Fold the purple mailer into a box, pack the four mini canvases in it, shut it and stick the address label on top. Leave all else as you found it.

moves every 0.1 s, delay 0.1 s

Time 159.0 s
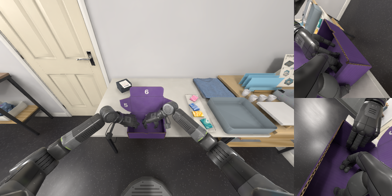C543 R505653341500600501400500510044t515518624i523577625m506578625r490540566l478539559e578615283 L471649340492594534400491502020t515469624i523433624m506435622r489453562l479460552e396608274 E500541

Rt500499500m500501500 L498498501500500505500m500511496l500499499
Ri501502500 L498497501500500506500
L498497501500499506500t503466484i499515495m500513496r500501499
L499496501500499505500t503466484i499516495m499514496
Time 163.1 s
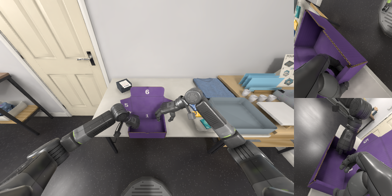C543 R527622335495600502401494515047t515516624i524577625m506578625r490540566l478539559e596606281 L471650341465587535407463501005t515462623i522442622m505443620r489454560l479459551e404607283 E500541

R559490496501508505500 L510501503
R558495499501508504500 L518501505
R559497500501509504500 L524501507t502470484i499509497m500508496r500501498
R559497500501509504500 L528501509
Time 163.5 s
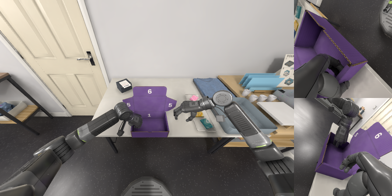C543 R552618333487599505405486526047t515516624i524577625m506578625r490540566l478539559e612602266 L476650342465587534407463501005t517462623i523441622m505442622r489455559l479459551e407607285 E500541

R559496500501509504500 L530501510
R558496500502509504500 L531501510
R558497500502509504500 L531501511500500502500
R557497500501509504500 L529501510
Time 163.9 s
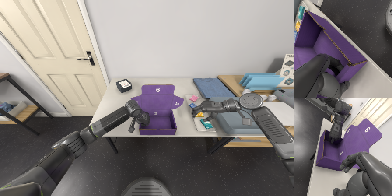C543 R577617334481598509410479539047t515516624i524577625m506578625r490540566l478539559e621597252 L489650347465587534407462501005t517462623i523441622m506442621r489456557l478459551e418607290 E500541

R556496500501509504500 L527501510
R541496499501507503500 L523501508
R519498499 L518501507
L511502504t501471485r500501499
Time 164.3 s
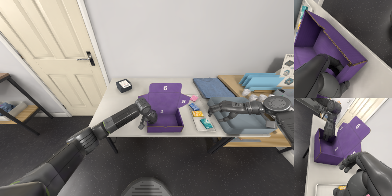C543 R597615334477596513417473548047t515516624i524577625m506578625r490540566l478539559e625593245 L500650351465587534408462501005t517462623i523441622m506442621r489456557l478459551e430606295 E500541

hold
hold
L499501500
hold
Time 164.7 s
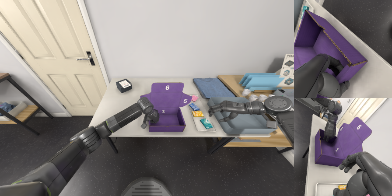C543 R597616334477596513416474548047t515516624i524577625m506578625r490540566l478539559e625593245 L502650352465587534407462501005t517462623i523441622m506442621r490457557l478459551e433606296 E500541

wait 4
Lt500479491i499506498m500506497
L498499500t500494498i500502499m500502499
Lt500501500i500499500m500499500
Lt500501500i500499500m500499500
R499498499 L498499499500499501500t500502499i500498500m500498500
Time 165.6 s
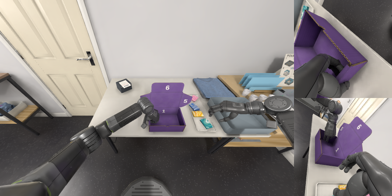C543 R597616334477596513416474548047t515516624i524577625m506578625r490540566l478539559e625593245 L502650352464587534408462501007t517463623i523440622m506442621r490457556l478459551e433606296 E500541

Lt500502500i500497501m500497501
Lt500503500i500497501
L499498500500500499500t500502500i500497501m500499500
L500491500496499494500m500501500
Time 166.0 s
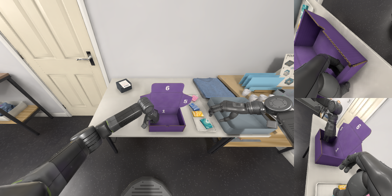C543 R597615334477596513416474548047t515516624i524577625m506578625r490540566l478539559e625593244 L502650351463587534408461500013t517466623i523437623m506439622r490457556l478459551e433605296 E500541

L499483500492497487500t500502500m500500501r500501501l500501501
L497483501487496483500t499505501i501498501m500497502r500501502l501502503
L495488501484496482500t498506501m500495502r501503504l500502505
L495492502482497481500i501498502m501495502r500502506
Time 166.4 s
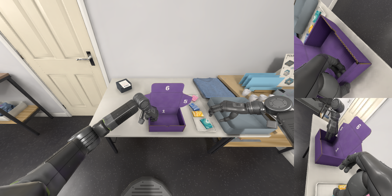C543 R597615334477596513416474548047t515516624i524577625m506578625r490540566l478539559e625593244 L502645351477595523403476501017t517468623i523435624m506438623r490458558l478460552e431605296 E500541

L495495502483498482500t499503501r500500504l500500503
L496501501489499489500r500500504
R499499499 L498507500m500499501l501500502
L500509499r500500502
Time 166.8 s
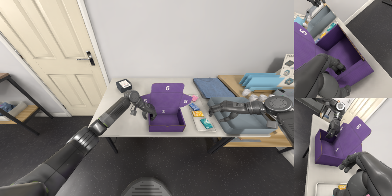C543 R597615334477597513416474548047t515516624i524577625m506578625r490540566l478539559e625593244 L501644351500600500400500500025t515474624i524433625m507434625r490459563l478461557e430606295 E500541

L499511499r500500503
L498514499l500500502
L497516498
L496516498
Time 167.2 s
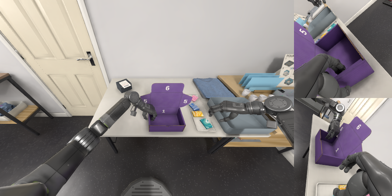C543 R597615334477596513416474548047t515516624i524577625m506578625r490540566l478539559e625593245 L502645352501600501400501500026t515474624i524433626m506433626r490460562l479461558e431607295 E500541

L496515498r499499506
Lr499499507
Lr499499508
L496510498t500502500i500497500m500497500r500499509
L497489498t500508500i500492500m500492500r500499509
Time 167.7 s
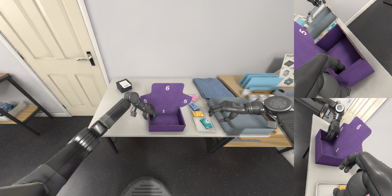C543 R597615334477596513416474548047t515516624i524577625m506578625r490540566l478539559e625593245 L502645353501600503400501500026t515474624i524433626m506433626r490460561l478461559e431607295 E500541

L498465498497499501500r500500509
L493446496499496498500e486485508
L481445490500492496500r500500499
L465457482500487494500r500501497
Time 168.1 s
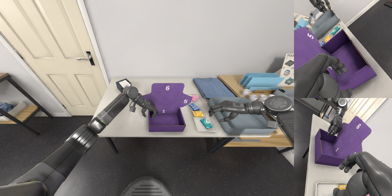C543 R597616334477596513416474548047t515516624i524577625m506578625r490540566l478539559e625593244 L501633351502600500400502498041t515481624i524426626m506425626r490459570l478461560e427604296 E500541

L453468477501483492500
L445481475502480491500r500500498
L442489474502479490500r500500498
L441493474503479490500
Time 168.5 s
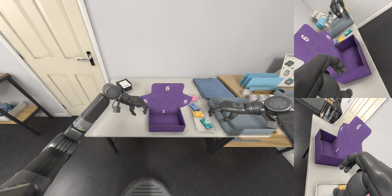C543 R597616334477596513416474548047t515516624i524577625m506578625r490540566l478539559e625593244 L484619343512599504404513475042t515482624i524425626m506425626r490460567l478461560e408607286 E500541

L445493476503481491500
L466496485502488494500
hold
L500500500
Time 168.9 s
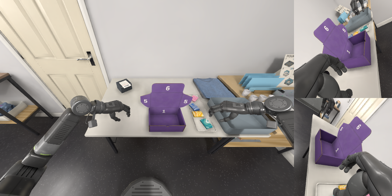C543 R597615334477596513416474548047t515516624i524577625m506578625r490540566l478539559e626593245 L463616334522597513416526452042t515482624i524425626m506425626r490460566l478461560e389609263 E500541

hold
L496500499
L475498491e487495484
L454496483
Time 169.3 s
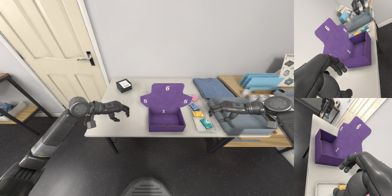C543 R597616334477596513416474548047t515516624i524577625m506578625r490540566l478539559e625593244 L463616334522597513416526451042t515482624i524425626m506425626r490460566l478461560e388609262 E500541

L444495478
L443495477
L444495479e477479459
L445496480e484484461
